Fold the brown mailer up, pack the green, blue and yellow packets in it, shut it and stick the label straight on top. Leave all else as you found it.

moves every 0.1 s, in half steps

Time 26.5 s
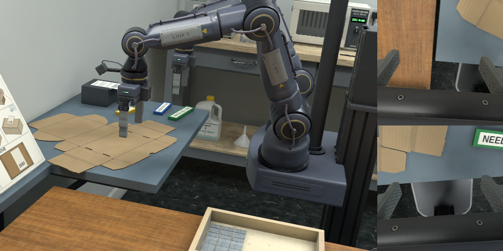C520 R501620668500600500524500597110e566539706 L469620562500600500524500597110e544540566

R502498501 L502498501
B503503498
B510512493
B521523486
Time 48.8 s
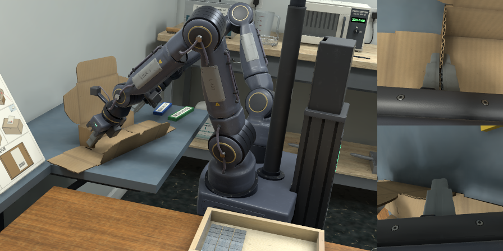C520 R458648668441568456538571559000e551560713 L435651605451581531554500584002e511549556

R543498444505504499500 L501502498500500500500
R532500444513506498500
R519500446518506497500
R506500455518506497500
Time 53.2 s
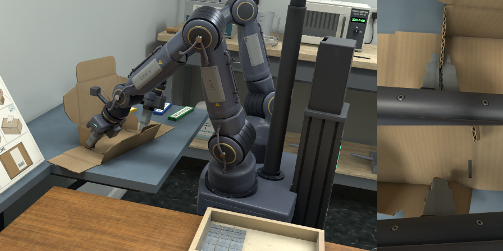C520 R473648632481594471551534579000e545548668 L435651605451581532554500584002e511549556

R492500514
R469496544503502502500
R469476551529506510500
R484454542558512524530
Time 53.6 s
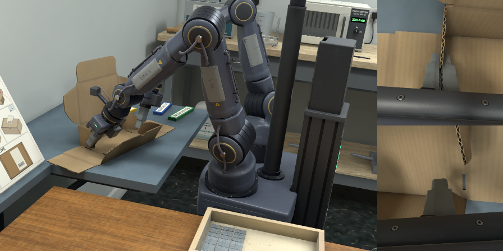C520 R468647638478595479552530580000e545548666 L435651605451581531554500584002e511549556

R508438526573516537500e590482398
R528436519572514546500e601490414
R524454510548506536500e569494455
Re523498493
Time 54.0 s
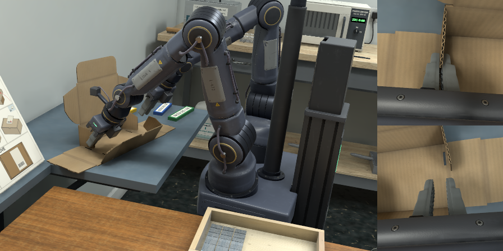C520 R472635642453585524554506584023e563545650 L435651605451581532554500584002e511549556

R502498504505502503514e496498514
R514504499516502517500e519504476
R529504492533502539500e562518406
R528502489529500537500e558520411
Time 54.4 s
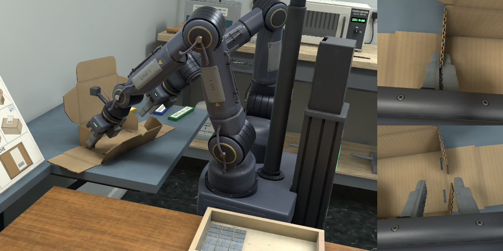C520 R474636642442574535555503584037e568547642 L435651605451581531554500584002e511549556

R515498495512500519500e518506478
R503500502502500504500e484490526
Re473488540
R502498501500500500500e472490542
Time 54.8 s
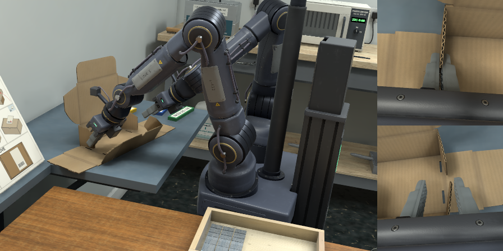C520 R476636641436567539554502584037e568546643 L435651605451581532554500584002e511549556

R503498502501500503508e475494537
R514502499515502518500e497506477
R527506493533502539500e523528409
R525502490528500535500e522530413
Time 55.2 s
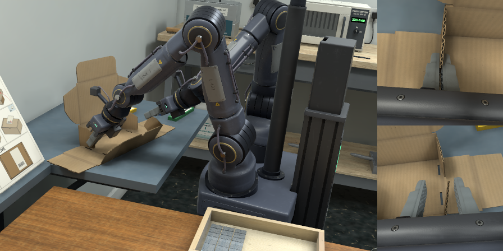C520 R478636641428552546555500584037e567548638 L435651605451581532554500584002e511549556

R512498496511500516500
hold
R502500501500500500500
R502500501
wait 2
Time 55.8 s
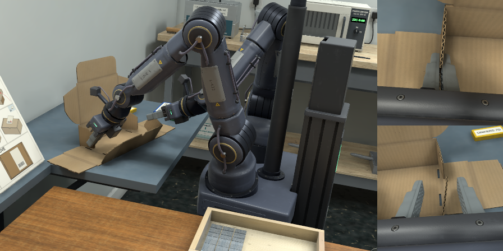C520 R480636640425544549554500584045e569550633 L435651605451581532554500584002e511549556

R477514519501498503500 L500504500501500505500
R453530535502496504495 L501506498504500509500
R447534538 L501506498505500510500
R455526531500500500485 L501506498505500508500
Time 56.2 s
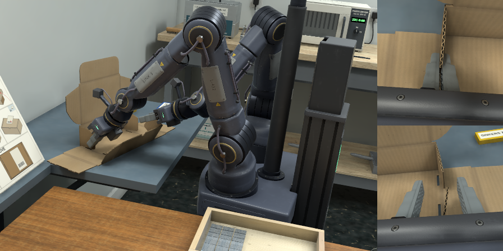C520 R472641645423543548553500585045e562553628 L435652605447578534555500584002e511549556

R464520525
R475514515498500499493 L500502500499500502500
R482516510494498491500
R487524506487498483494
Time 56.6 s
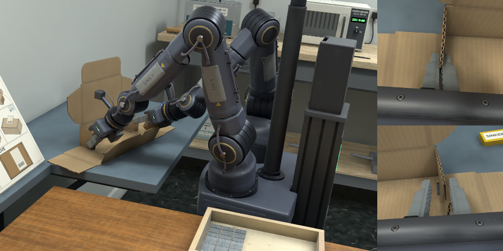C520 R466645649425546547553500585024e556555628 L435652604445576535555500584002e511549556

R487534506482500472500
R490538505479500466495
R491532504479500469500
R493524503486500477487
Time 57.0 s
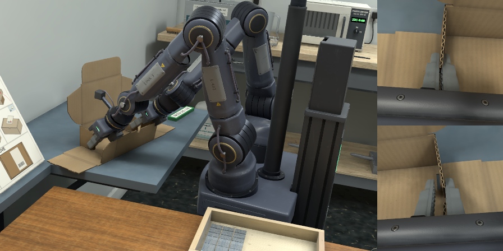C520 R463650649438569538553500585013e548551643 L435652604445576535554501584002e511549556

R497514501493500489500
hold
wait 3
L500500500498500499533
hold
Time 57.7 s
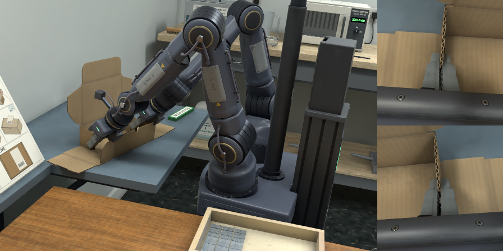C520 R463651649442573536553500585002e546550647 L435652605445575535555500584002e511549556

hold
hold
L500500500
hold
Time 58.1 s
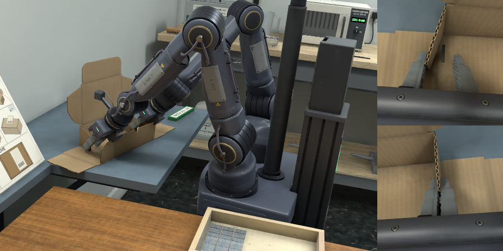C520 R463651649442573536553500585002e546550647 L435653604445576535554501584035e510549556

L502498501
hold
L503494502499500490500
L504484505493498473500
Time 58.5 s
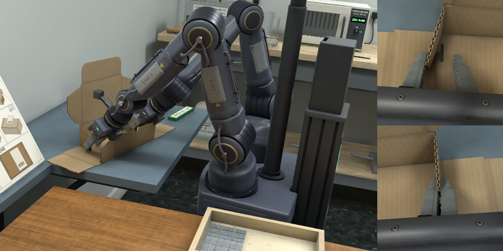C520 R463651649442573536553500585002e546550647 L435652604449579534554499584035e510549555

L510476511494498459500
L522474532507502458500
L529480545520504463500
L527484556522504471500
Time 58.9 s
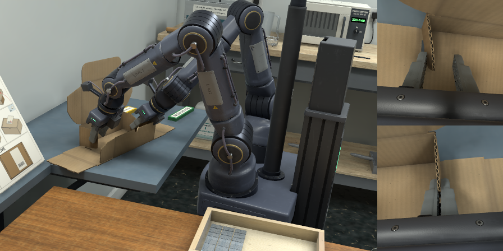C520 R463651649442573536553500585002e546550647 L439647611473587541552478582035e508551551

L516490554516502482500
L502496550511500490500
L491500541
L487500529
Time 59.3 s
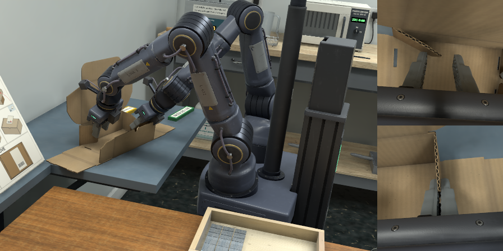C520 R463651649442573536553500585002e546550646 L439647621479586546551469580035e503553553

L494498510500502500508
L519496481500504493500
L534496453499504486493
L526498427498506480500
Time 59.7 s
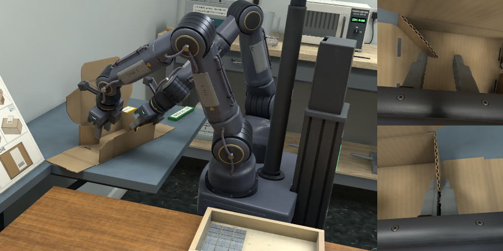C520 R463651649442573536553500585002e546550646 L443646615487588546550466579039e504553552

L508504406496508476465
L483508389491510476500
L471510379484512476500
L477506388480510479500
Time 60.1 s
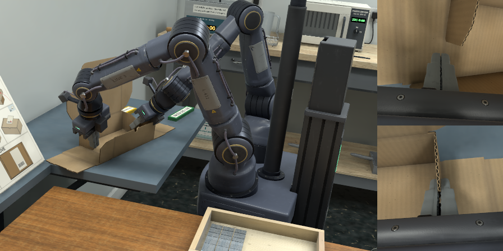C520 R463651649442573536553500585002e546550646 L439648591506592540550463578000e502555548

L496502402480508483500
L526498420483508485500
L549498434488508486500
L565498455
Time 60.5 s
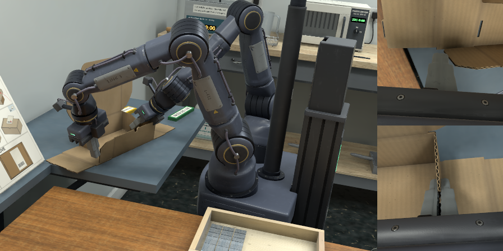C520 R463651649442573536553500585002e546550646 L445648575518594530550466579000e502556546

L571500480497502498500
L560498517498500499500
L530498546
L476498555
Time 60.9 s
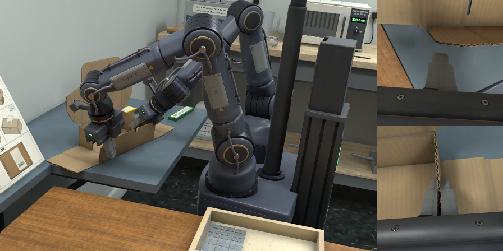C520 R463651649442573536553500585002e546550646 L454648580518594529550466579000e510552546

L438500556
L443500563
L468498572
L495498577
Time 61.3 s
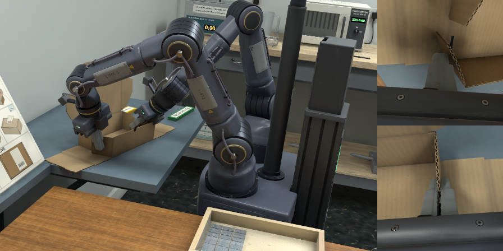C520 R463651650442573537554500584002e546550646 L444648593519594529550466579000e498556550

L517500569
L532500555
L539498540
L540498522
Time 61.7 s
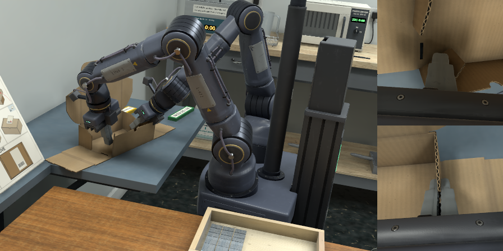C520 R463651650442573537553500585002e546550646 L450648603518594529550466579000e499555553

L539498509
L531498503
L513498501
L481498505
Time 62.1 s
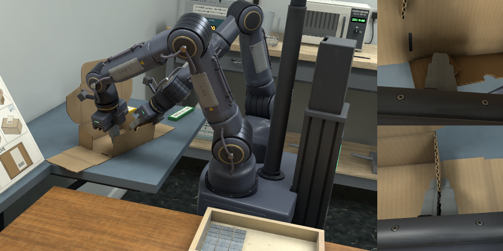C520 R463651650442573536553500585002e546550646 L454648604518594529550466579000e502554552

L454496507
L442484502
L441468490503500499500
L441446462510500495500
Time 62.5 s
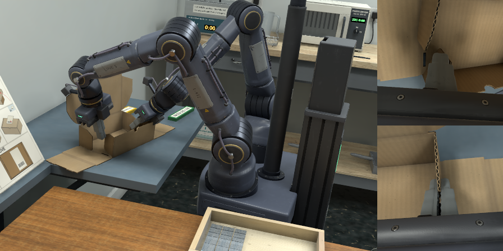C520 R463651650442573536553500585002e546550646 L442643603519593530550464579000e496557554

L451440447514500492500
L472462465509500494500
L492488490
L502498501500500500500
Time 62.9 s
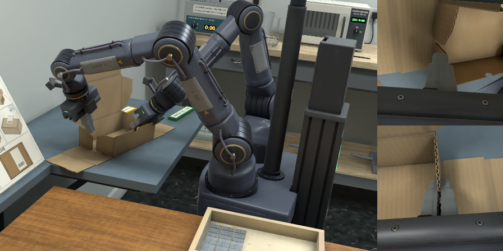C520 R463651650442573536553500585002e546550647 L436637596523591535549458577000e493559552

hold
L503498499
L490504475
L475510441
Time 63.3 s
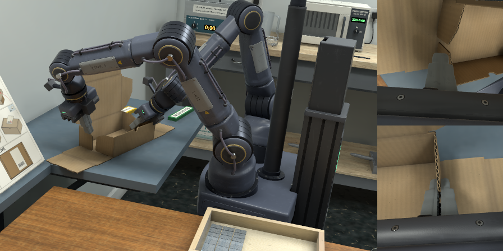C520 R463651650442573536553500585002e546550647 L435637592523591536549458577000e493559551

L466514414501500498500
L461518402503500499500
R502506501492500505500 L464524394508500495500
R503506502484500511500 L467526389514500492500
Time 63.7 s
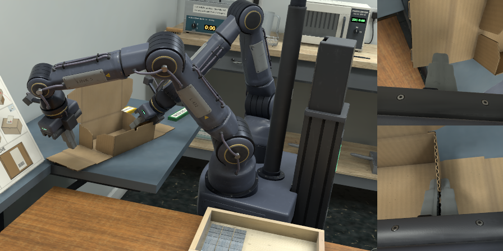C520 R463651650440573534553504585002e546550647 L427642571525588539547453575000e488565546

R505506503479500515500 L475522417511500493500
R505506503479500515500 L488514462505500496500
R505506503485500510500 L508504510
L526500539500500500513
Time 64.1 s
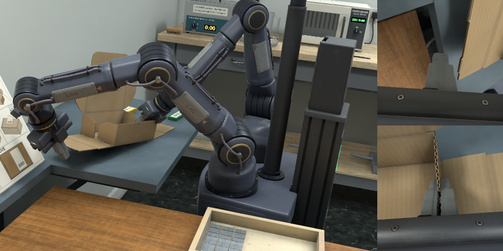C520 R463651650435572525552519583002e550549646 L426645565528586543546449572000e484571542

R501506498510500495500 L528496543503500499500
R500506496523500486500 L517492527509500496528
R499506495523500486500 L507490523515500490500
R499506495515500490500 L501486526519500488540
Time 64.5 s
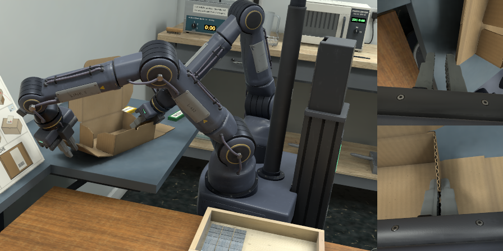C520 R463651650441573535553503585002e547550647 L428643571531581549543441569022e485570543

R499506497508500495500 L501478533520500486532
R501506498503500499500 L507468539520500486533
L514470553519500488500
L520480564521500489500
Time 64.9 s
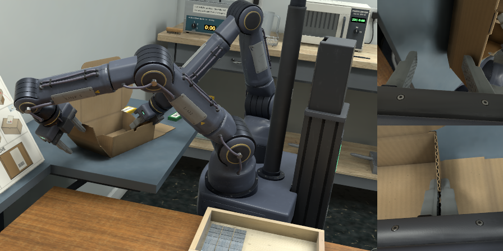C520 R463651650442573537554500584002e546550646 L430638580538570560538428559062e482573542

L525496574519500488500
L530512577512500491492
L536516576504500498500
L536510564491500506488
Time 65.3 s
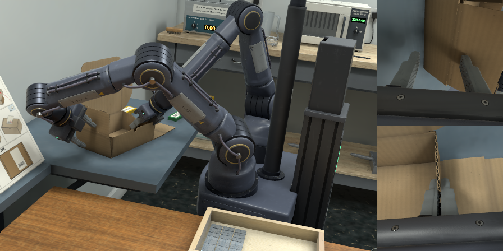C520 R463651650442573537554500584002e546550646 L436640595542564565534423554050e482572544

L535504554481500512500
L532500548475500518496
L525500536470500519500
L518504525465500523497
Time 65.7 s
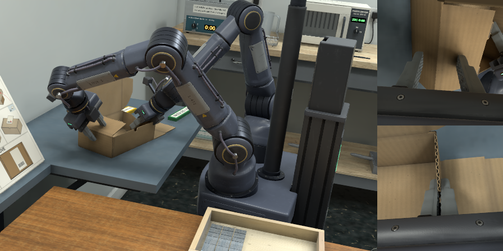C520 R463652650442573537553500585002e546550646 L441640604533580551543440567042e489563549

L506508509465500523500
L503508502466500521496
L501510498466500521500
L499512497466500521495
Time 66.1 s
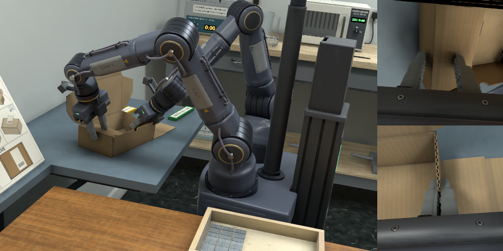C520 R463652650442573537554500584002e546550646 L442642604519594529550465579034e495557554

L499516497467500520500
L499518497469500521496
L500522496469500521500
L500524496469500521496
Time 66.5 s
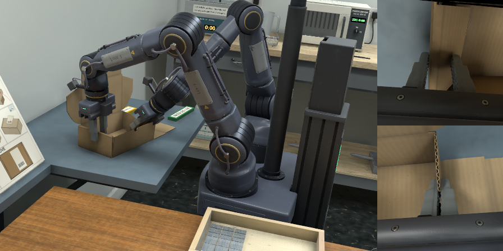C520 R463652650442573537554500584002e546550646 L441646604504600507553492584027e497554559

L499522495467500520500
L498520496471500517486
L498514496488500509500
L499512497507500497490
